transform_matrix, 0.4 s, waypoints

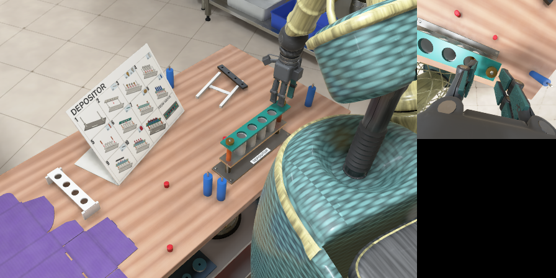R 596 -263 195, 0 0 -100, 40 -92 1, 47. Base. Camera -257 457 1106, 62 -32 -72, -45 -90 2
matrix: 0.916 0.401 0.005 0.596 0.401 -0.916 -0.003 -0.263 0.003 0.005 -1.000 0.195; gripper: 0.047
base: 0.000 0.000 0.000

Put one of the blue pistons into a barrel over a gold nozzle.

matrix: 0.589 0.808 -0.001 0.571 0.808 -0.589 0.000 -0.215 0.000 0.000 -1.000 0.207
